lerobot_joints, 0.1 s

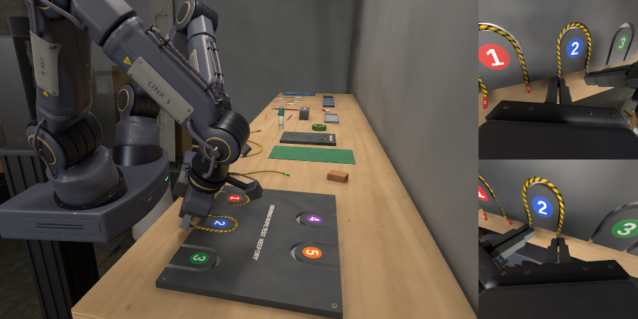R joints 22 27 4 108 -10 69 -12, 326 -272 890, -42 31 -86, 1 -94 -34, 4. L joints -36 56 15 95 -11 36 39, 333 -199 880, -13 -35 -93, -27 -89 37, 4. Torso joints 495. Base. Camera 489 -828 1215, -9 94 -33, 100 9 -1
{"right_j1.pos": 21.6, "right_j2.pos": 27.1, "right_j3.pos": 4.3, "right_j4.pos": 107.7, "right_j5.pos": -10.1, "right_j6.pos": 69.0, "right_j7.pos": -12.3, "right_grip.pos": 4, "left_j1.pos": -36.0, "left_j2.pos": 55.5, "left_j3.pos": 14.8, "left_j4.pos": 94.7, "left_j5.pos": -11.2, "left_j6.pos": 35.8, "left_j7.pos": 38.8, "left_grip.pos": 4, "t1.pos": 495.5, "forward.pos": 0.0, "left.pos": 0.0, "turn_left.pos": 0.0}

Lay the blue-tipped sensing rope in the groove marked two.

{"right_j1.pos": 22.1, "right_j2.pos": 27.1, "right_j3.pos": 4.3, "right_j4.pos": 108.3, "right_j5.pos": -10.2, "right_j6.pos": 67.6, "right_j7.pos": -12.9, "right_grip.pos": 0, "left_j1.pos": -36.3, "left_j2.pos": 55.5, "left_j3.pos": 14.5, "left_j4.pos": 95.6, "left_j5.pos": -12.2, "left_j6.pos": 34.2, "left_j7.pos": 38.3, "left_grip.pos": 0, "t1.pos": 495.4, "forward.pos": 0.1, "left.pos": -0.1, "turn_left.pos": 0.0}
